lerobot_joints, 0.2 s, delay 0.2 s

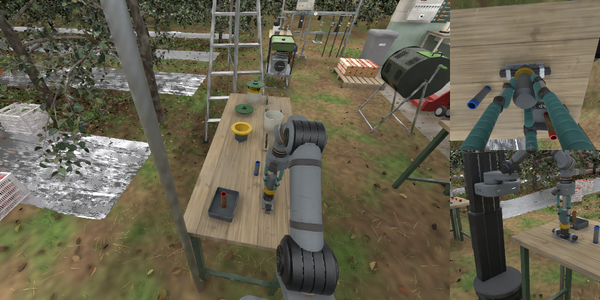R joints -15 11 48 83 -14 57 -141, 649 79 126, 1 1 -100, -77 -64 -1, 40. Torso joints 825. Base. Camera 23 185 848, 74 15 -65, 19 -98 0
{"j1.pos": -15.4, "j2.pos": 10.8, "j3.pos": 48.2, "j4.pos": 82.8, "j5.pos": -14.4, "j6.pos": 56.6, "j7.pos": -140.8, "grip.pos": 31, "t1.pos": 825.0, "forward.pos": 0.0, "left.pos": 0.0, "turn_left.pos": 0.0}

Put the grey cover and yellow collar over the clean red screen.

{"j1.pos": -15.4, "j2.pos": 10.8, "j3.pos": 49.4, "j4.pos": 82.9, "j5.pos": -14.0, "j6.pos": 55.0, "j7.pos": -140.2, "grip.pos": 24, "t1.pos": 825.0, "forward.pos": 0.0, "left.pos": 0.1, "turn_left.pos": 0.0}
